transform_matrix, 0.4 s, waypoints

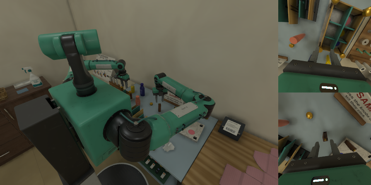R 589 23 122, 0 0 -100, 74 -67 0, 38. L 499 349 179, 3 0 -100, -9 100 0, 38. Base. Camera -91 -458 772, 57 60 -56, 70 -71 -6
right matrix: 0.667 0.745 0.001 0.589 0.745 -0.667 -0.001 0.023 0.000 0.001 -1.000 0.122; gripper: 0.038
left matrix: -0.995 -0.094 0.033 0.499 -0.094 0.996 0.001 0.349 -0.033 -0.002 -0.999 0.179; gripper: 0.038
base: 0.000 0.000 0.000

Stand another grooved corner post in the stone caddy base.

right matrix: 0.668 0.744 0.001 0.592 0.744 -0.668 0.009 0.020 0.008 -0.005 -1.000 0.070
left matrix: -0.995 -0.095 0.033 0.499 -0.095 0.995 0.004 0.347 -0.033 0.000 -0.999 0.180
